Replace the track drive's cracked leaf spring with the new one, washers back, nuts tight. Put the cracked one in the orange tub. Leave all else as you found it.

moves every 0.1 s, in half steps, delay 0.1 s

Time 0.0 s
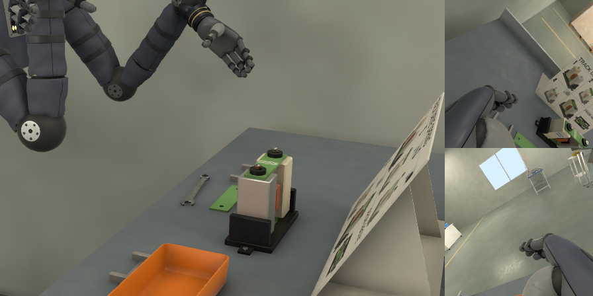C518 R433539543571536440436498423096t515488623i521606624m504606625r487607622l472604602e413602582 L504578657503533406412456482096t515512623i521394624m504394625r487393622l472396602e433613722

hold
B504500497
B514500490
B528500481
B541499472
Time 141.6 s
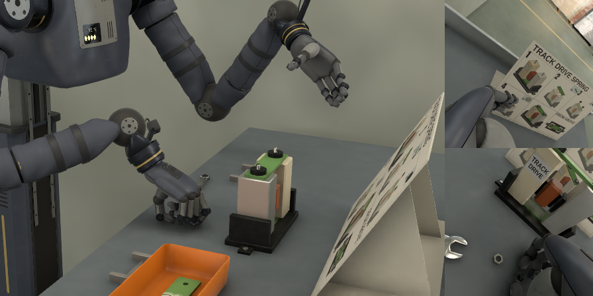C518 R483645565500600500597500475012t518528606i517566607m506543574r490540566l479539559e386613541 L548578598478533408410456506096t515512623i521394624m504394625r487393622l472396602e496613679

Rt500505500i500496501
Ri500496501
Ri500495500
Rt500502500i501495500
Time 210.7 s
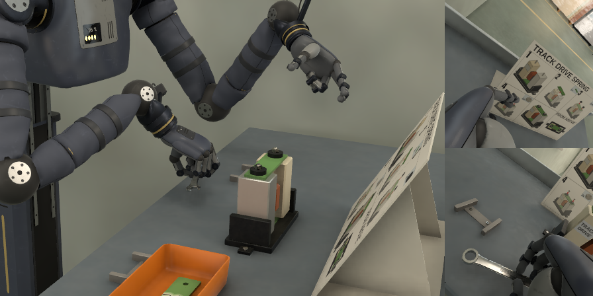C518 R489635605508599514599494489002t518534606i519557608m507544564r490541558l478541552e408614545 L549578598478533408410456506096t515512623i523394624m506394625r490460566l479461560e496613679

R495468476490466488500
R495468474490466488500
R495468474490466490500
R496468472490466490500
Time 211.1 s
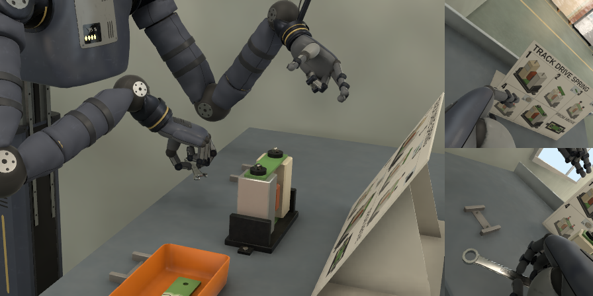C518 R488628599515598510598484515002t518534606i519557608m507544564r490541558l478541552e406606533 L549578597478533408410456506096t515512623i523394624m506394625r490460566l479461560e496613679

R498468473490466492500
R498468473489466493500
R500468473489464495500
R500470471490464498500
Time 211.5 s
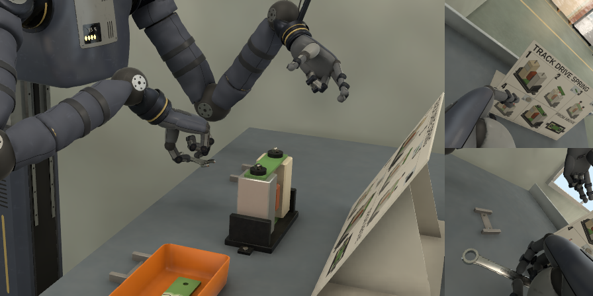C518 R488621593519598506589481541002t518534606i519557608m507544564r490541558l478541552e405596522 L548578597478533408410456506096t515512623i523394624m506394625r490460566l479461560e496613679

R500470471490464500500
R502468472489466502500
R505468470491466504500
R507468469493464505500
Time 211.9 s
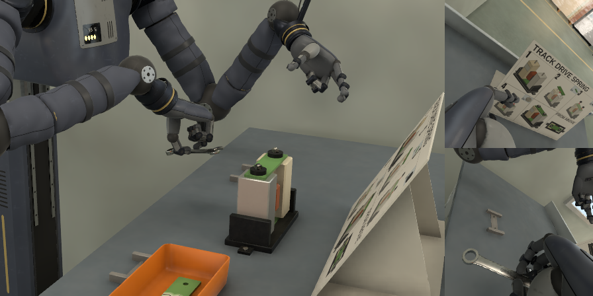C518 R488615587517598502575485564002t518534606i519557608m507544564r490541558l478541552e407583514 L548578597478533408410456506096t515512623i523394624m506394625r490460566l479461560e496613679

R509470467494464507500
R511472468494464509500
R513476468493464511500
R518478467495466513500
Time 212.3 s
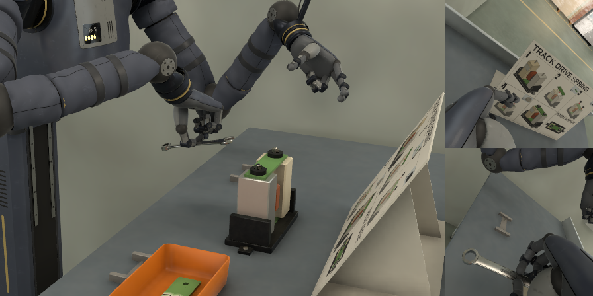C518 R490608580512599501556492582002t518534606i519557608m507544564r490541558l478541552e410573510 L548578597478533408410456506096t515512623i523394624m506394625r490460566l479461560e496613679

R522480466497466516500
R524482466498466516500
R526488465500466516500e553482512
R531492464500468516500
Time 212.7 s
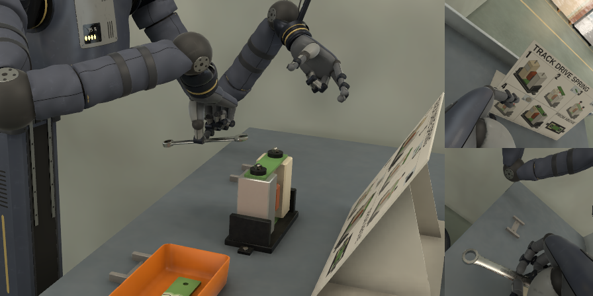C518 R494605572500600501534499594002t518534606i519557608m507544564r490541558l478541552e419569511 L549578597478533408410456506096t515512623i523394624m506394625r490460566l479461560e496613679

R535498463502468519500
R535504463502470519500
R532504468503476515500
R524502477502482511500
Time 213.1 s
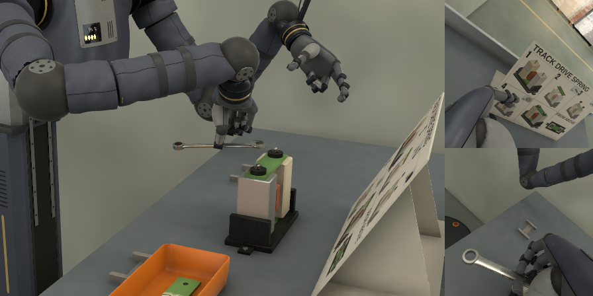C518 R501605564487599501511500599002t518534606i519557608m507544564r490541558l478541552e432566515 L549578597478533408410456506096t515512623i523394624m506394625r490460566l479461560e496613679

R511502488501490506500
hold
hold
hold
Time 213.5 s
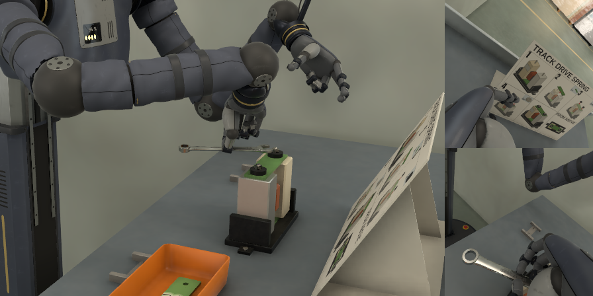C518 R503605562483598502505499600002t518534606i519557608m507544564r490541558l478541552e438566519 L549578597478533408410456506096t515512623i523394624m506394625r490460566l479461560e496613679

L489498495506502491500t500496501i500507501m500504500
L475496490512504482500t500488501i500515501m500512500
L466494486518504475500t500489501i500514500m500512500
L461492483521506472500t500488500i501511500m500512500
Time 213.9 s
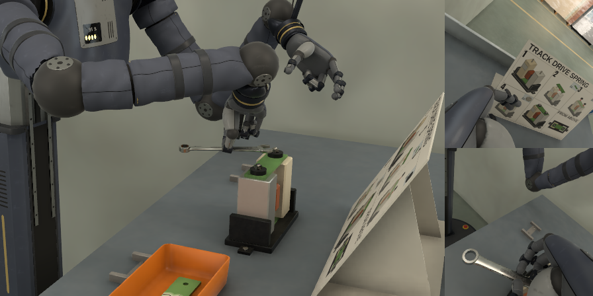C518 R503605562483598501505499600002t518534606i519557608m507544564r490541558l478541552e438566519 L545578596480540411407464505084t515504624i523407626m506402625r490460566l479461560e497612679

L459492483523508470500t500488500i501512500m500512500
L458492485523508470500t500487500i500513500m500512500
L458492485521510472500t500488500i500512500m500512500
Rt501503498i500495497r500501500 L456492484521512472500t500489500i500505500m500512500
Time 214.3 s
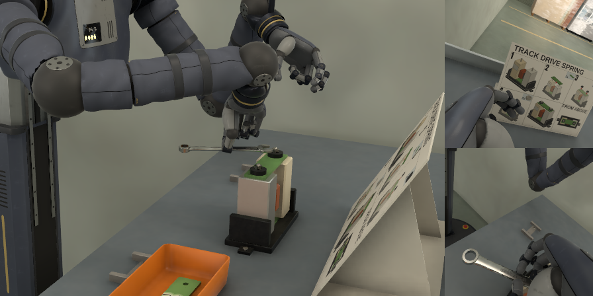C518 R503605562483599501505500600002t518534606i519557608m507544564r490541558l478541552e438566519 L537577593486558420401484506054t515489624i524422625m506418625r490460566l479461560e500610679

L456492484521512472500t500490500i500505500m500510500
L456492486522514474500t500498500i500504500m500505500
L454492486522516474500t500497500m500503500
L454492486520516474500t500497499m500503499
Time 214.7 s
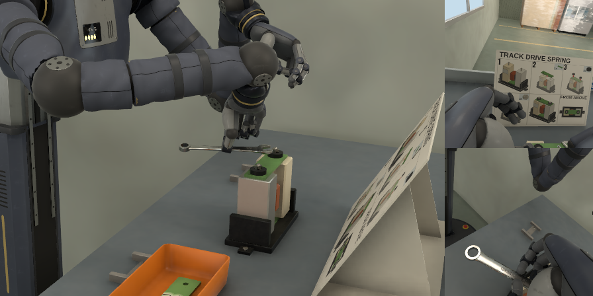C518 R503605562483599501505500600002t518533607i519557608m507544564r490542558l478541552e438566519 L527576590492572431401503514036t515480624i524429625m506429625r490460566l479461560e504607677

L456494486520516474500t501486497i499506499m500507498r500499498l500500498
L454494486520518476500t500497500i500502500m500501500r500499500l500500499
L454496486521522478500t500503501i500499500m500497501l500500501
L454496486521522478500r500500501l500500501
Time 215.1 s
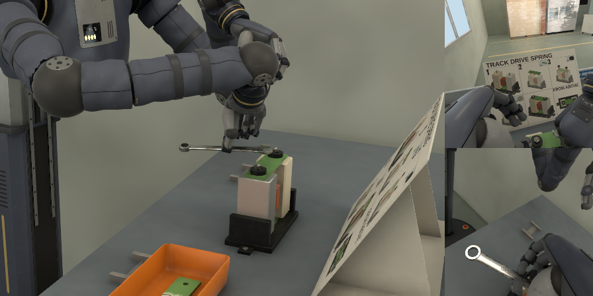C518 R503605562483599501505500600002t518533607i519557608m507544564r490542558l478541552e438566519 L518575587500583444406519528025t516472623i524432625m506432625r490459566l478461559e509602673

L452496487519522478500i500498500
L452498487519524480500
L454500486518526482500e518472475
L454502484518526482500l501500500
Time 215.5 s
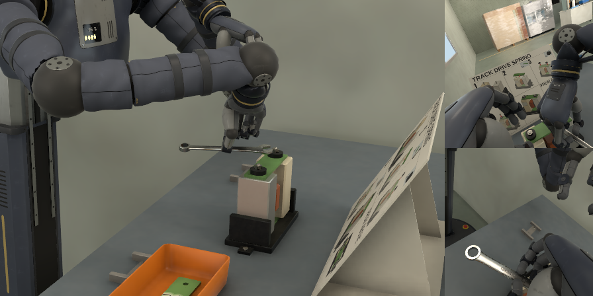C518 R503605562483599501505500600002t518533607i519557608m507544564r490542558l478541552e438566519 L508575585505590457416527548032t515477624i524430625m506429625r490460566l478461560e512597667

L454504484518528484500
L454506484518528484500e517468479
L454510484518530485500e525458487
L457512482517530487500e520462484
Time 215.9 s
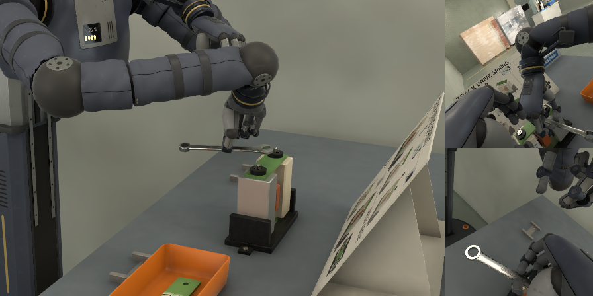C518 R503605562483599501505500600002t518533607i519557608m507544564r490542558l478541552e438566519 L498576582510594468432530567033t515477624i524430625m506429625r490460566l479461560e516591662

L459514481517530489500e521460486
L460516479517532489500e518462485
L462518479516532491500e513468487
L462522477516534493500e513464487
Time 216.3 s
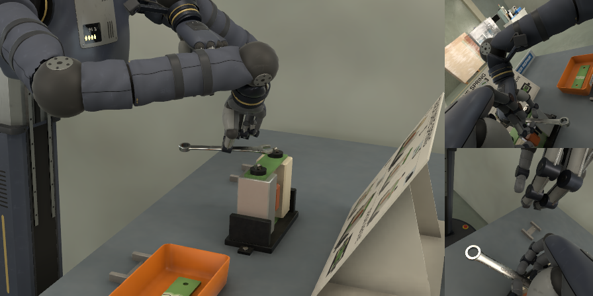C518 R503605562483599501505500600002t518533607i519557608m507544564r490542558l478541552e438566519 L489580578512597478452525584033t515477624i524430625m506429625r490460566l479461560e520582659

L465524474514534493500e510468484
L467526472514532493500
L468528470515532495500
L470528469517534496500
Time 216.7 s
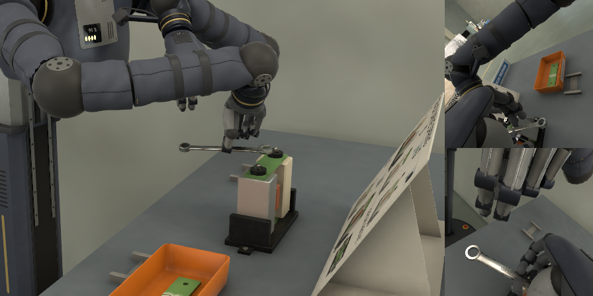C518 R503605562483598501505500600002t518533607i519557608m507544564r490542558l478541552e438566519 L482585572513598487476516596033t515477624i524430625m506429625r490460566l479461560e522576655

L474530468517532498500
L479528467515530497500
L482524471513524497500
L486518479511518498500
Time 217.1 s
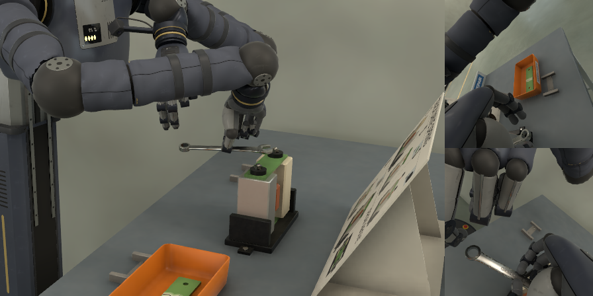C518 R503605562483599501505500600002t518533607i519557608m507544564r490542558l478541552e438566519 L477592565514599496499504600033t515477624i524430625m506429625r490460566l479461560e520575649

Ri501496499 L492510490506510499500
hold
hold
hold
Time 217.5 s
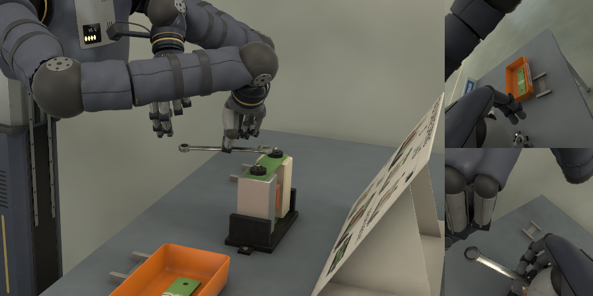C518 R503605562483599501505499600002t518533607i519557608m507544564r490542558l478541552e438566519 L475594563514599500506500600033t515477624i524430625m506429625r490460566l479461560e519574646

R502504500492500500500 L516514500
R502508500485500501500 L533528497
R503508503482500500500 L537536498
R501510504482500500500 L535540500498500502500
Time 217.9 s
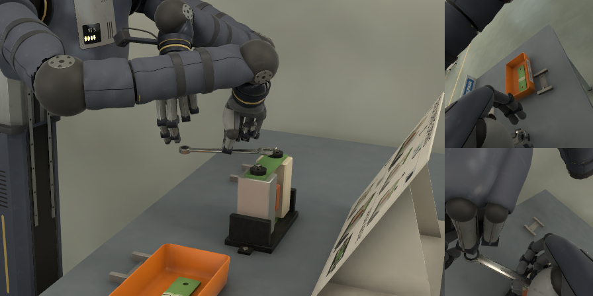C518 R503606562482598495505506600002t518533607i519557608m507544564r490542558l478541552e439565519 L480598563514599500505500600033t515477624i524430625m506429625r490460566l479461560e519575648

R500508502484500500500 L525546499
R500508502485500501500 L513550499
R500504502490500500500 L504546499
R500500500 L502540500
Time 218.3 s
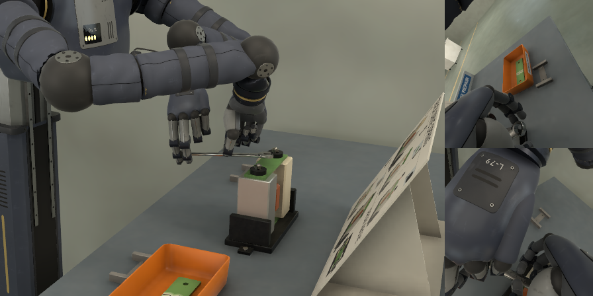C518 R504608562482597483505518598002t518533607i519557608m507544564r490542558l478541552e441564520 L484608563513599499506501600033t515477624i524430625m506429625r490460566l479461560e519580654

L500522500
hold
hold
Lt500496500i500504500m500504500
Lt500488500i500511500m500512500
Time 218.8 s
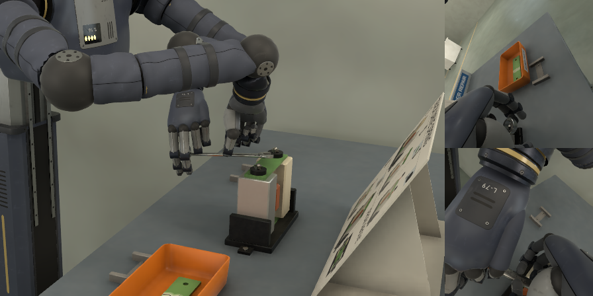C518 R504608562482597482505519598002t518533607i519557608m507544564r490542558l478541552e441563520 L484612563514599499505501600032t515477624i524430625m506429625r490460566l479461560e519583655

Lt500488500i500511500m500512500
Lt500491498i499504499m500504498r500500499l500500499
L500500500t500499500i500503500m500503500r500501500l500500499
Lt500494498i500504499m500504499r500500499
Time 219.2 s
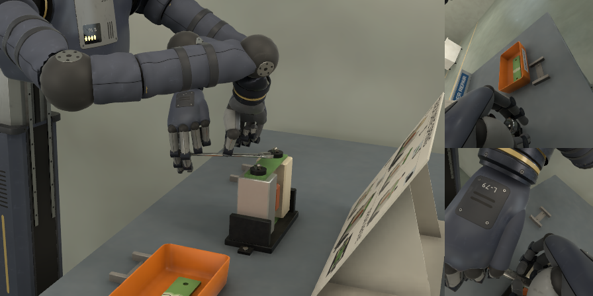C518 R504608562482597482505519598002t518533607i519557608m507544564r490542558l478541552e441563520 L484612563514599499505501600009t516464624i523440625m506440624r490460566l479461559e519583655

Lt502481493i499511497m500511496r500500497l500500498
Lt500498500i500501500m500501500r500499500l500500501
Lt501492497i499504498m500504498r500500499l500500499
Lt499508503i500497501m500495502r500500502l500500502
Lm500496502
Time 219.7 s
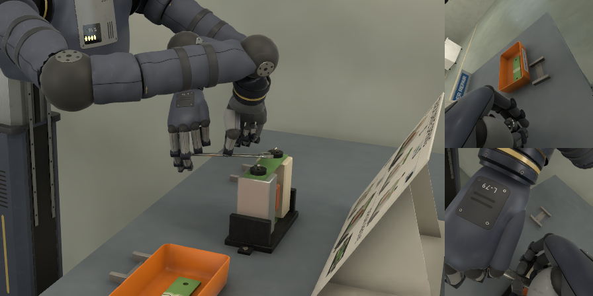C518 R504608562482597482505519598002t518533607i519557608m507544564r490542558l478541552e441563520 L484612563514599499505501600000t516457622i523446624m506446623r490459565l478461559e519583655

hold
hold
R500506502 L500502500
R500512502
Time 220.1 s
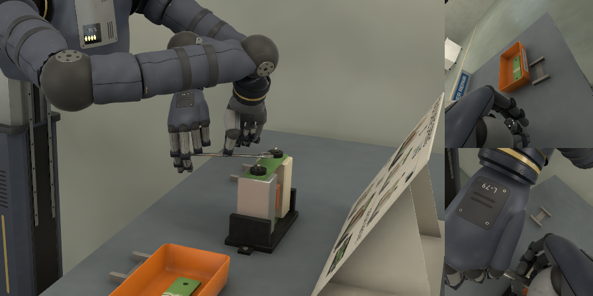C518 R504608562482597482505519598002t518533607i519557608m507544564r490542558l478541552e441563520 L484612563514599499505501600006t515463624i523443625m506442625r490460566l478461560e519583655

R500516500e500500500
R500514500
R500506500500500500500
hold
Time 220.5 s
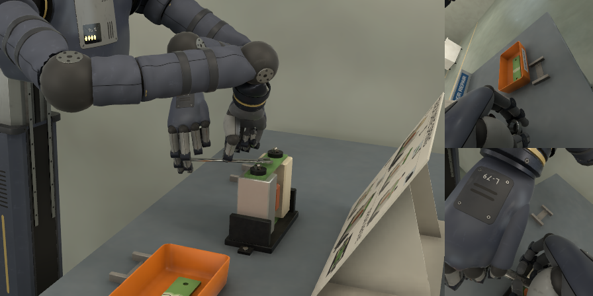C518 R504611562482597482505519598002t518533607i519557608m507544564r490542558l478541552e441564520 L484612563514599499505501600006t515464624i523443625m506442625r490460566l478461560e519583655

hold
R500500500t500502499i500498499
Rt499500500i500499500
Rt500498500i500502500
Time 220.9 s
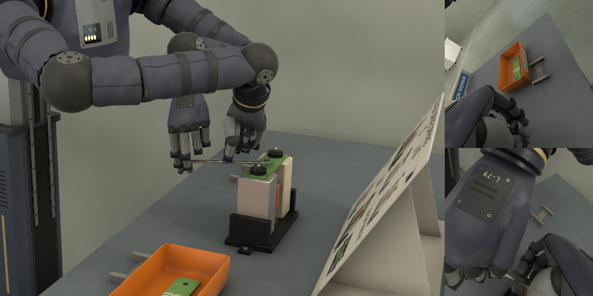C518 R504611562482597482505519598002t518533607i519557608m507544564r490542558l478541552e441564520 L484612563514599499505501600006t515464624i523443625m506442625r490460566l478461560e519583655

Rt500497500i500503500
Rt501496500i500505500
Rt500496500i499507500m500499503r500500502l500499502
Rt500499500m500500506r500500503l500499504
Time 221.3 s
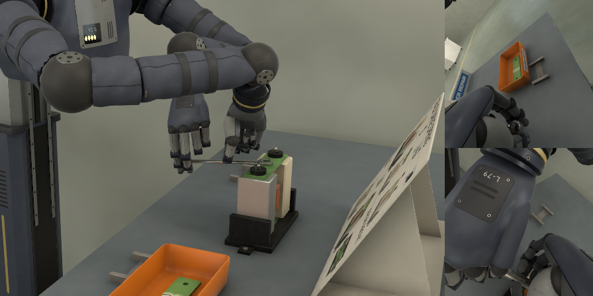C518 R504611562482597482505519598008t518529607i519561608m507544564r490542558l478541552e441564520 L484612563514599499505501600007t515464624i523443625m506442625r490460566l478461560e519583655

Rm500500506r500500504
Rt500501499m499500506r500501503l500500503
Rr500500502
R500500500506500499500m500500503r500500502l500500502
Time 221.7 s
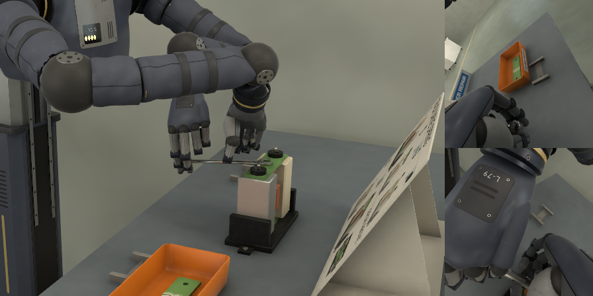C518 R504611562482597482505519598010t518529606i518565608m506543572r490543562l478540557e441564520 L484612563514599499505501600007t515464624i523443625m506442625r490460566l478461560e519583655

R504500499515500497500
R507500497522500495500i500499499r500499501 L500500500
R507500497526500493500r500499501l501499501
R505502497526500493500
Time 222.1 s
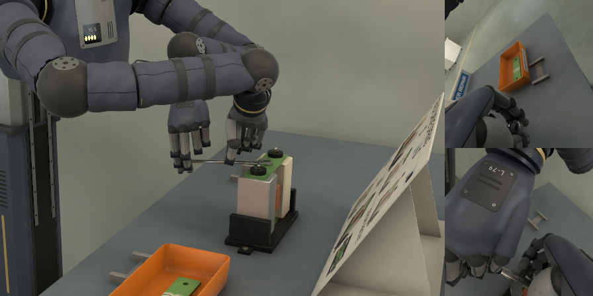C518 R505611562485599494505507600010t518529606i518565608m506543574r490542564l478540558e440566520 L484612563514599499505501600007t515464624i523443625m506442625r490460566l478461560e519583655

R507502497526500493500r500499501
R504502499519500496500
R502502500r500499501
hold
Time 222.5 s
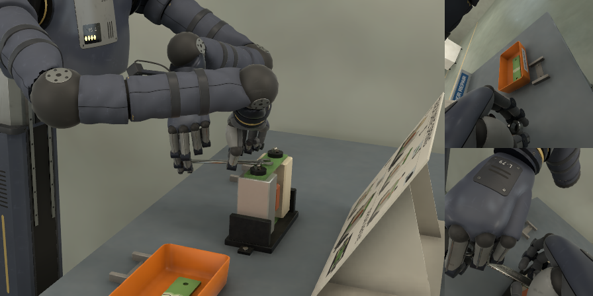C518 R506612562488599510505491599010t518529606i518564607m506543574r490541565l478539559e437570520 L484612563514599499505501600007t515464624i523443625m506442625r490460566l478461560e519583655

hold
hold
L500498500
L500496500
hold
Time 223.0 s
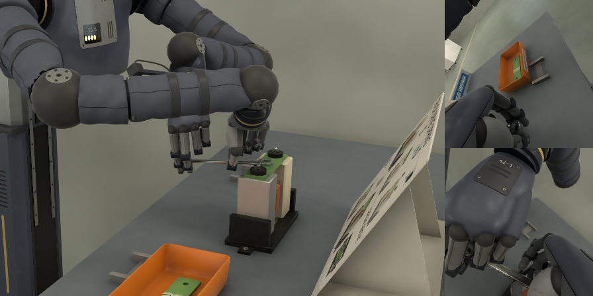C518 R506612562488599510505491599010t518529606i518564607m506543574r490540566l478539559e437570520 L484612563514599499505501600007t515464624i523443625m506442625r490460566l478461560e519583655

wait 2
Rt499505500i500495500
hold
Rt500504500i501495500
Ri500495500
